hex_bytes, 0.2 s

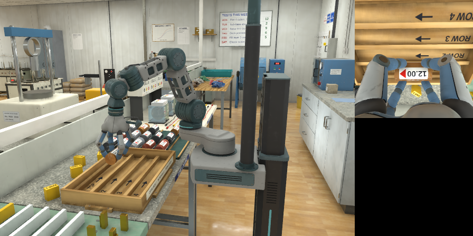R -255 417 1124, -8 100 3, -86 -5 -51, 58, tips 0 -36 156, 37 0 157, 0 41 157, -41 0 157. Base. Camera 537, 0 24 97, 100 1 0

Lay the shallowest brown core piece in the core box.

917A228107E77D47E8BA8800800800800800800800800800800800800800800800
